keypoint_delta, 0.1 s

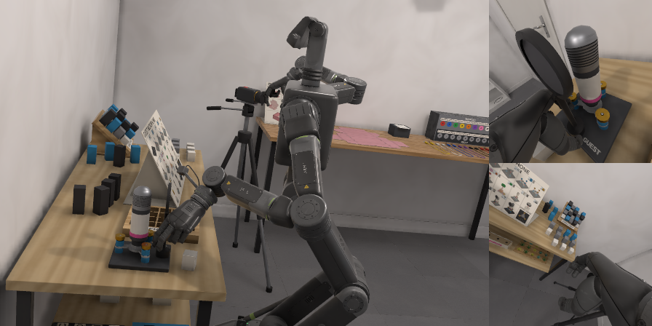R 195 378 2391, 0 100 0, -100 0 10, 47, tips 15 15 124, 24 78 125, 6 78 125, -10 40 66, -21 39 60. L -136 633 1333, -35 93 8, 39 7 92, 52, tips 14 -13 124, 24 -81 125, 6 -80 125, -9 -40 62, -21 -39 57. Base. Camera 690, 4 27 96, 99 -14 0

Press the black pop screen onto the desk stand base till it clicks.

R500500500496500500505500499t500500500i500500500m500500500r500500500l500500500 L500500500502501504499500496t500501500i500499500m500500500r500501503l500499502 B500500500
